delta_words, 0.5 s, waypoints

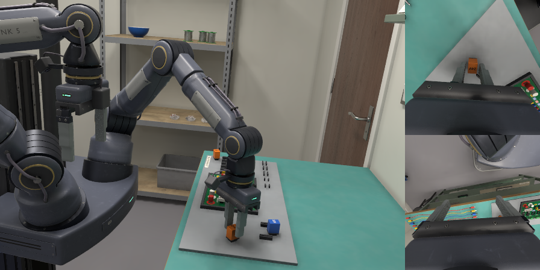R -210 244 663, 0 100 0, 22 0 98, 110. L 112 482 783, 0 100 0, -57 0 82, 32. Base. Camera 526, 2 30 95, 100 -7 0

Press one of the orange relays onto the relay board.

R left 1 away 1 tipaway 0 L down 2 tipaway 0 close 29 B500500500
